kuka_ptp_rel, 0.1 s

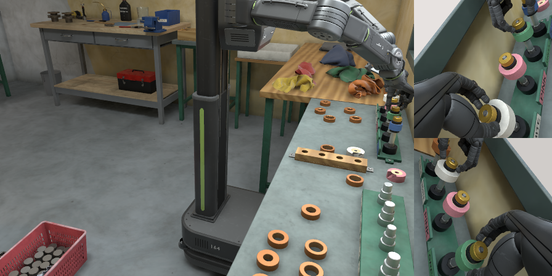R joints 91 25 -118 79 81 -28 24, 607 -55 139, -1 -1 -100, 76 65 -2, 40, tips 9 9 104, 20 61 106, 5 62 105, -8 34 54, -18 33 48. L joints 92 37 -120 82 87 -26 12, 610 146 139, 0 1 -100, -79 62 1, 30, tips 15 -19 104, 20 -62 105, 4 -61 105, -8 -34 50, -18 -33 45. Torso joints 779. Base. Camera 444 -1351 563, -35 83 -43, 92 39 0

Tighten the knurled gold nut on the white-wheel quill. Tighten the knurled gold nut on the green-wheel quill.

R: PTP_REL {A1 -0.33, A2 0.21, A3 0.36, A4 0.04, A5 0.23, A6 0.35, A7 -0.79}
R: GRIP(32.3)
L: PTP_REL {A1 -0.03, A2 -0.06, A3 -0.14, A4 0.16, A5 -0.85, A6 -0.03, A7 1.20}
L: GRIP(31.6)
SET_torso({t1 1.1})
